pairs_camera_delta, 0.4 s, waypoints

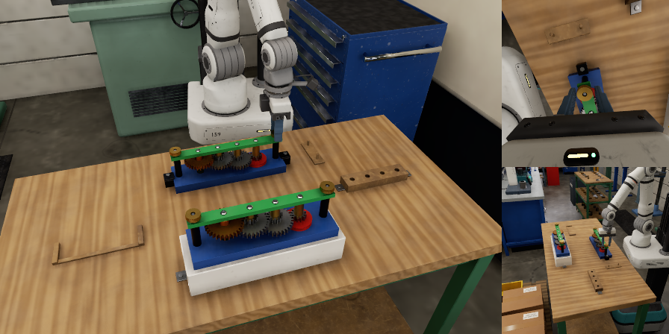R 70 -94 1089, 1 78 63, 14 62 -77, 36. Base. Camera 724, -1 -78 -63

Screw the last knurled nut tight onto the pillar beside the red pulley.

position x=+0 y=-1 z=+0 rotation rx=-0.2 ry=-26.3 rz=-21.2 grip=-36 | base forward=+0 left=+0 turn_left=+0.0
